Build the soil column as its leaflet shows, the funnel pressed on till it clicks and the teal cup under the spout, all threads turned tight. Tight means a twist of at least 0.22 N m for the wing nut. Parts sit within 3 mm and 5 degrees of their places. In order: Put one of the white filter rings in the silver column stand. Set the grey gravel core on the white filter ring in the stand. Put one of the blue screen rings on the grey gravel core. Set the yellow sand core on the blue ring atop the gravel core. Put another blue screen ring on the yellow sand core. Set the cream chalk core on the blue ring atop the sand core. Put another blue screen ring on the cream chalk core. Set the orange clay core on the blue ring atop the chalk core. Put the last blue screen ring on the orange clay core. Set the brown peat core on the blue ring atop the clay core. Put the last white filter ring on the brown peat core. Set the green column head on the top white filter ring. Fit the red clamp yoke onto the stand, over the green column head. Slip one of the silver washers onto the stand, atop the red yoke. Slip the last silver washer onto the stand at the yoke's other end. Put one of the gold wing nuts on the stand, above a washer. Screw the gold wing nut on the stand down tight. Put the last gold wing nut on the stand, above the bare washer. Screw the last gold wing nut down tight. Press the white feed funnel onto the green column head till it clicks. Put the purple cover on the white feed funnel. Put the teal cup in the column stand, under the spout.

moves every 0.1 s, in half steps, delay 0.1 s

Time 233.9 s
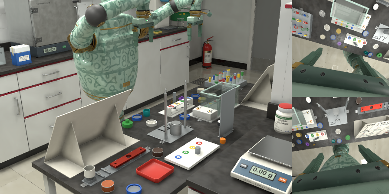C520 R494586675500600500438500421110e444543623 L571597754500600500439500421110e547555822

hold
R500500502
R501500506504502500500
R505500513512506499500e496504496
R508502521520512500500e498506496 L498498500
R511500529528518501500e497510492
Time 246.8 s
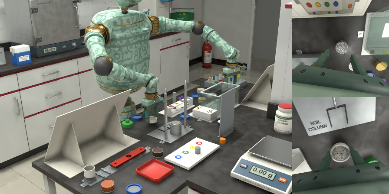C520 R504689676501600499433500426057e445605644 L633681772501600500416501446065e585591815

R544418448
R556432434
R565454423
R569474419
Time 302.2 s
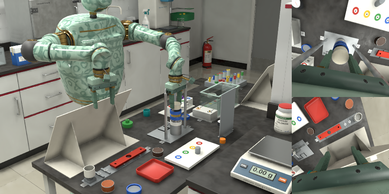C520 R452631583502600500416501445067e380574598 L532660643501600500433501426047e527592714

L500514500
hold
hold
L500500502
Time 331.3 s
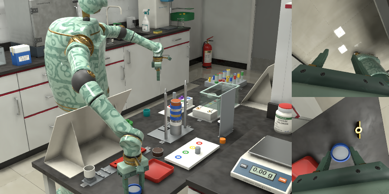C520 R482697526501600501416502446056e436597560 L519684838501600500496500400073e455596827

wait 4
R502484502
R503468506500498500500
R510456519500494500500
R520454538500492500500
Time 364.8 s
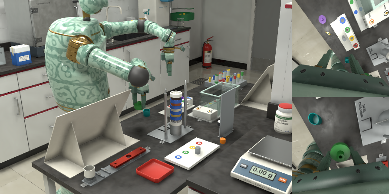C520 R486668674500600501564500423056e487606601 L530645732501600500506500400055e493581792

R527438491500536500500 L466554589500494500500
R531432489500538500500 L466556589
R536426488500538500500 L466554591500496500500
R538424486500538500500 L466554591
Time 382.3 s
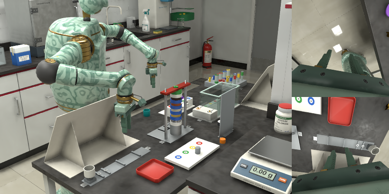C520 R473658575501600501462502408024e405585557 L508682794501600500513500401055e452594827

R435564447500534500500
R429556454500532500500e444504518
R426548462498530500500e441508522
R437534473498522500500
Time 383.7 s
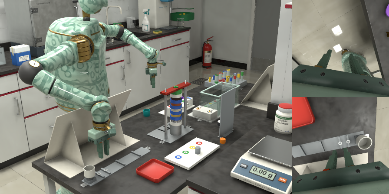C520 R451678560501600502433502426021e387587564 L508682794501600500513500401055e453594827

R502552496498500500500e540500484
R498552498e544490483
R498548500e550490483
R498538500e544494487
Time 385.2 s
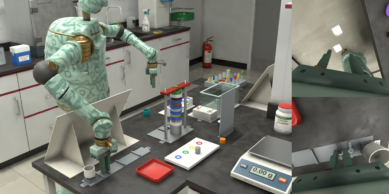C520 R452695559501600501433502426015e402586558 L508682794501600500513500401055e453594827

R500456502e475482507
R500444502e469478509
R502438500
R508430503
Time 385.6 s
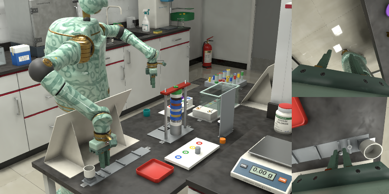C520 R452685559501600501433502426015e395583560 L508683794501600500513500401055e452594827

R515424508
R536418518
R555418528e511494495
R566422539e529502489
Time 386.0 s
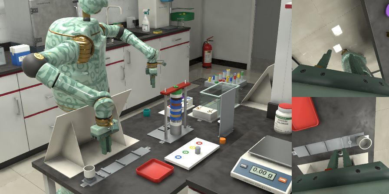C520 R457669562501600501433501426015e393580561 L508682794501600500513500401055e452594827

R571428546e544504485
R571432554
R570436562
R567440568
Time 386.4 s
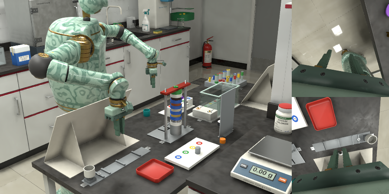C520 R471654572501600501433501426015e403580558 L508683794501600500513500401055e453594827

R565442571
R564442575
R562444577
R562446577
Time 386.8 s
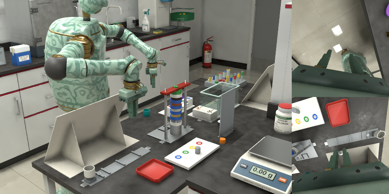C520 R483643585501600501433501426015e416581556 L508682794501600500513500401055e453594827

R562448577
R562452579
R564456579e604494524
R565462582
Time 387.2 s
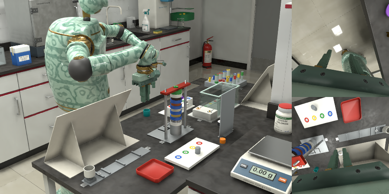C520 R496632602501600501433501426015e438584558 L508682794501600500513500401055e453594827

R565470582
R565482582500500498500
R564492575
R550502558
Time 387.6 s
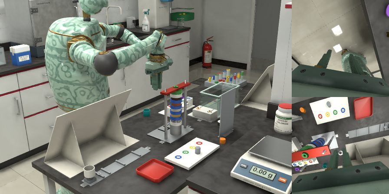C520 R512625622500600501433501426015e465581570 L508682794501600500513500401055e453594827

R534506540
R516506520500500498500
hold
hold
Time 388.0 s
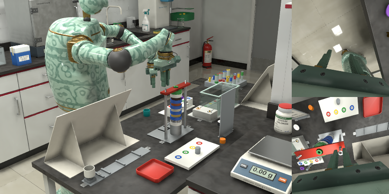C520 R518626629501600501433501426015e470581574 L508683794501600500513500401055e453594827

hold
R502510498
R504518496498500500500
R502518496
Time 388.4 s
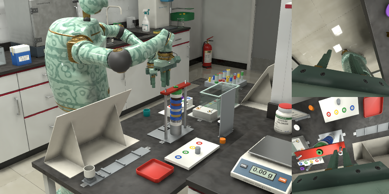C520 R518627629501600501433502426015e470582574 L508683794501600500513500401055e452594827

R500514498
R498510500
R498508500
hold
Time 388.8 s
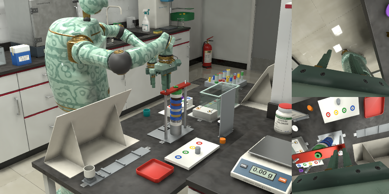C520 R519630629501600500433501426015e470583574 L508682794501600500513500401055e452594827

R500502500
hold
hold
R500506500
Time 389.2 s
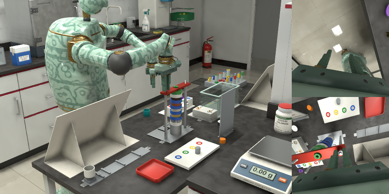C520 R519631629501600500433501426015e470583574 L508682794501600500513500401055e453594827

R500514500
hold
hold
R498500498
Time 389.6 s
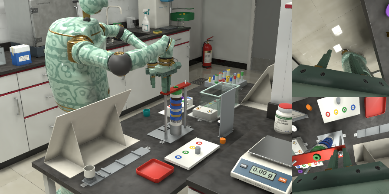C520 R519633629501600501433501426015e470584574 L508683794501600500513500401055e453594827

hold
R498500500500500500513
hold
hold
R500500500
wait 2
R500478500
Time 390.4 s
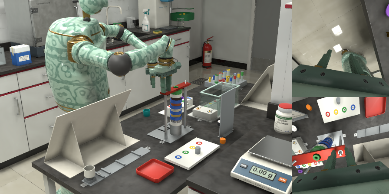C520 R519633629501600501433501426028e470584574 L508682794501600500513500401055e453594827

R498456498
R491444489
R481444476
R461454453
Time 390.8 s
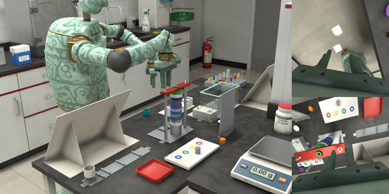C520 R518624627502600500433501426028e468579572 L508683794501600500513500401055e452594827

R443470433500500500497
R432490422
R429508418
R430526420
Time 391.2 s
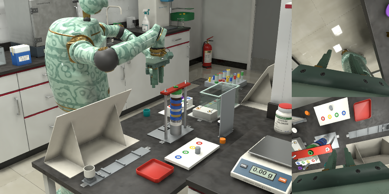C520 R506619613502600500433502426025e450579562 L508682794501600500513500401055e452594827

R432542422502500502500
R434552424
R436556427
R439560431
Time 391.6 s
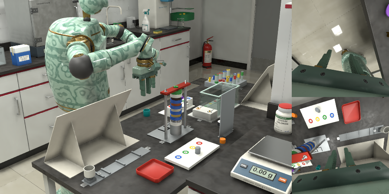C520 R494627598502600501433502426025e433582557 L508682794501600500513500401055e452594827

R441562433
R441564433
R441566435500500500497
R441566437
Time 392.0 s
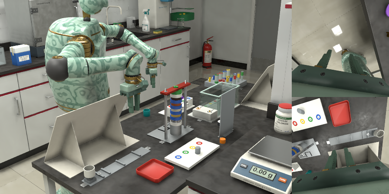C520 R480642582502600501433502426023e408582557 L508682794501600500513500401055e452594827

R443566437e436502513
R440566439e440506516
R438566441e446504516
R434566442e450502517
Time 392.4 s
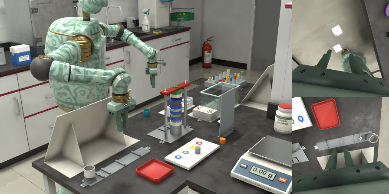C520 R469655570502600501433502426022e398582559 L508682794501600500513500401055e453594827

R431562446e456504517
R427560452e454504519
R428554460e458508519
R441540473e466504516
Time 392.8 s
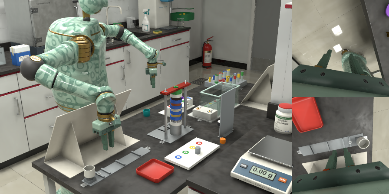C520 R453671557502600501433502426022e386583564 L508682794501600500513500401055e453594827

R455524485e476506513
R477510493
R492502499
hold
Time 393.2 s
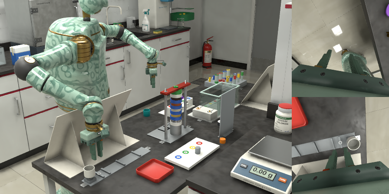C520 R445675554502600501433502426022e382584566 L508682794501600500513500401055e452594827

hold
R504518498
R509536495
R507550495
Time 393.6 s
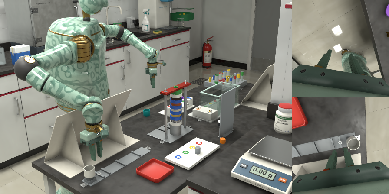C520 R445678554502600501433502426022e385585565 L508682794501600500513500401055e453594827

R502554498
R500554498
R498548498498500500500e540504484
R498538500e542498484
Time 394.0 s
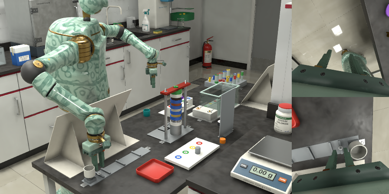C520 R446690553502600501433502426022e393587561 L508682794501600500513500401055e453594827

R498528500e529494489
R500514500500500500500
hold
hold
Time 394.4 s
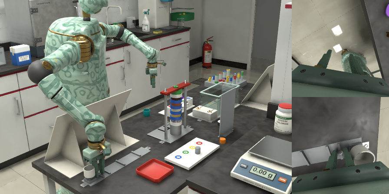C520 R446695553501600501433501426022e397586560 L508682794501600500513500401055e453594827

R498500500500500500478
hold
hold
hold
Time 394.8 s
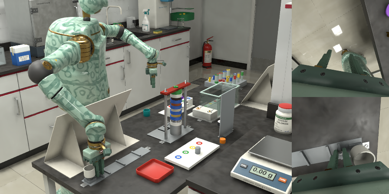C520 R446695553501600501433501426015e397586560 L508682794501600500513500401055e453594827

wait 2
R500476500
R500454500e477478508
R500440500
R500440500
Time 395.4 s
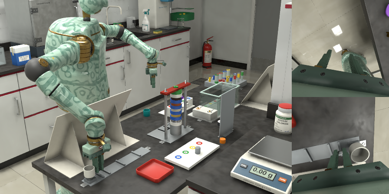C520 R446687553502600500433501426015e392583561 L508683794501600500513500401055e452594827

R503448494
R504460484
R505468458
R506474428e502506498
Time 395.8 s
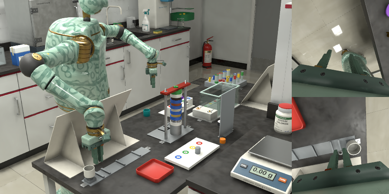C520 R447678551501600500433501426015e389580563 L508682794501600500513500401055e452594827

R510480405e517514492
R516482395e532512487
R528478407e542514484
R544470426
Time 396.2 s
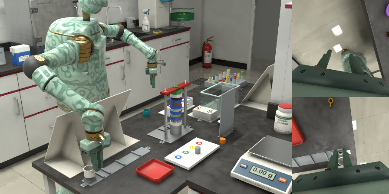C520 R450673528501600501433502426015e395583560 L508682794501600500513500401055e453594827

R568462453
R589458480
R600454505
R600454523
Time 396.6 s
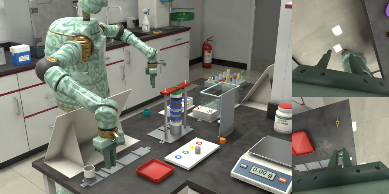C520 R468664523501600501433501426015e408583557 L508683794501600500513500401055e453594827

R597456535
R596458541
R593458546
R591460554
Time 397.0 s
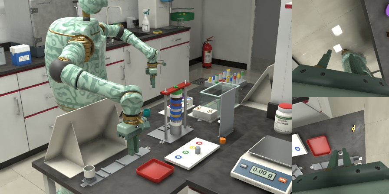C520 R486656530501600501433501426015e418584556 L508682794501600500513500401055e453594827

R586462564
R579464571
R572466580
R567468586
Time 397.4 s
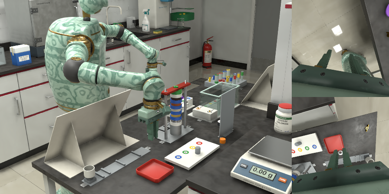C520 R505647547501600501433501426015e433584557 L508682794501600500513500401055e453594827

R561470589e551490510
R556472593
R552472596
R550476598500500500500
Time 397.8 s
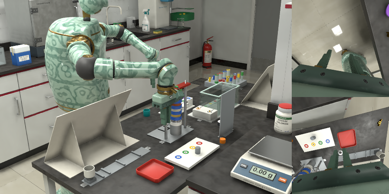C520 R516642564501600501433501426015e441583559 L508683794501600500513500401055e453594827

R545476600
R543478603
R541478603
R539480603
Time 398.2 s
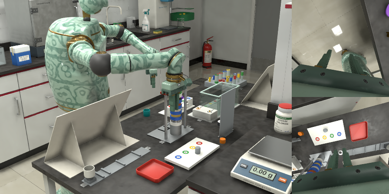C520 R527636589501600500433501426015e457580565 L508682794501600500513500401055e453594827

R535480604
R535480604500500498500
R533480606
R530482608
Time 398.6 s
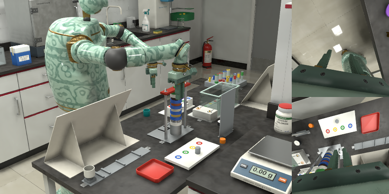C520 R533633608501600500433501426015e467578572 L508682794501600500513500401055e453594827

R528482608
R528482608
R526482608
R526484608500500498500
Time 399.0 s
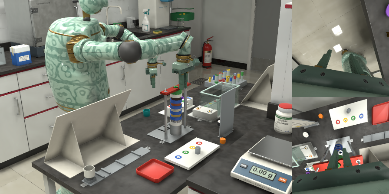C520 R540629635501600500433501426015e483574588 L508682794501600500513500401055e453594827

R525484603
R522486597
R516488578
R510492555
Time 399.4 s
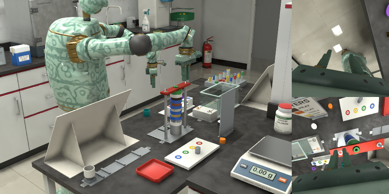C520 R545626655501600500433501426015e492571604 L508683794501600500513500401055e453594827

R505496527
hold
hold
hold
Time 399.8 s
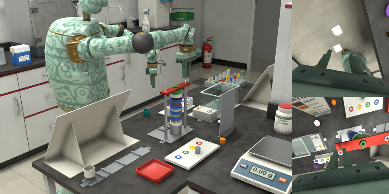C520 R545626659501600501433501426015e493571607 L508682794501600500513500401055e453594827

hold
hold
R498498500
hold
hold
R498500500
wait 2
R500512500
R500522500
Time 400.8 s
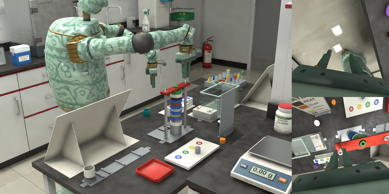C520 R545626659501600501433501426015e493571607 L508683794501600500513500401055e453594827

R498522500
R498514500
R498510500
R498508500
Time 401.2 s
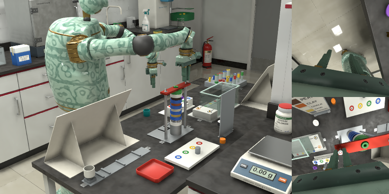C520 R545630659501600501433501426015e493574607 L508683794501600500513500401055e453594827

R500506500
hold
hold
hold
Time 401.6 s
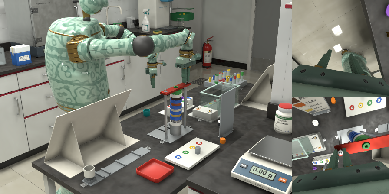C520 R545631659501600501433501426015e493574607 L508683794501600500513500401055e453594827

R498506500
R498512498
R498510498
hold
hold
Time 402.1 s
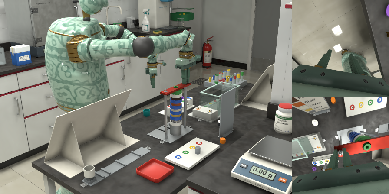C520 R545633659501600501433502426015e493575606 L508683794501600500513500401055e453594827

R500504500500500502513
hold
R498504500500500500500
hold
hold
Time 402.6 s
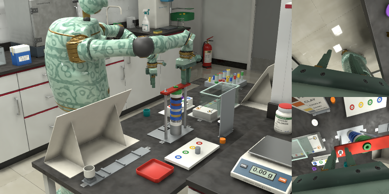C520 R545633659501600501433501426027e493575607 L508683794501600500513500401055e453594827

hold
R498480500
R498456498
R494438483498508498500
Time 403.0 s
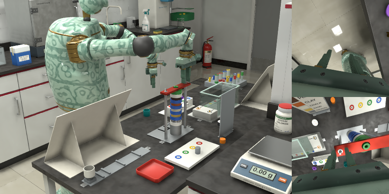C520 R545630659501600501433501426028e493574607 L508683794501600500513500401055e453594827

R484438464494516495503
R471446436493520493503
R461460413493522493500
R455484400492522495500
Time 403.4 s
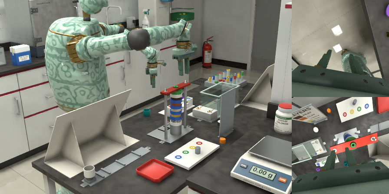C520 R540618646506600496423502436031e486564596 L508683794501600500513500401055e453594827

R451504396494520495500
R451520398494516497500
R451530400494512499500
R450538402494510499500
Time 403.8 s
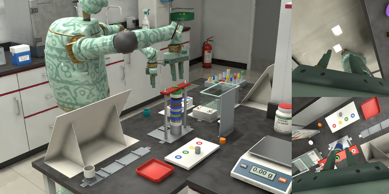C520 R530621625508599491416502445031e473566579 L508683794501600500513500401055e453594827

R450544402496510500500
R452546404496508500500
R454548406496508500500
R454548408496508500500
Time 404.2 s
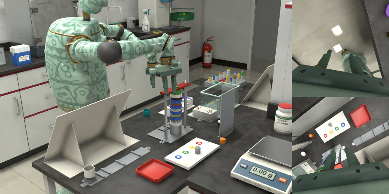C520 R520630604509599488413502451031e458573566 L508682794501600500513500401055e453594827

R452550410496506500500
R452550410496506500500
R454552408498506500500
R454552410498506500500
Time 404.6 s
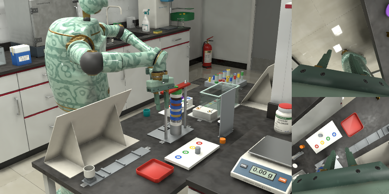C520 R511642584509599486411501455031e441580559 L508682794501600500513500401055e453594827

R454550410496506500500
R454550408
R454550408498504498500
R454548408498506498500
